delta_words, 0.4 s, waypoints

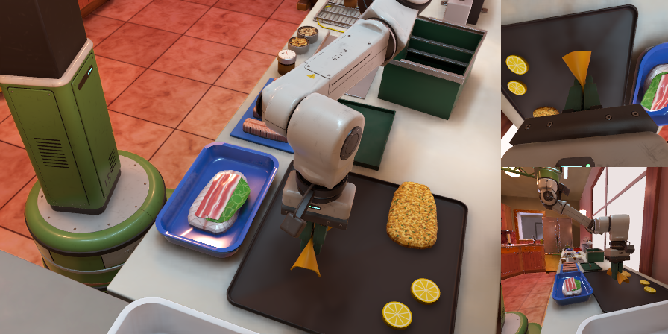R 97 632 492, 0 100 0, -95 0 32, 8. Base. Camera 1559, 0 69 72, 100 0 0

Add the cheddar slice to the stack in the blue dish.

R left 113 up 2 away 108 cw 2 close 1 B500500500
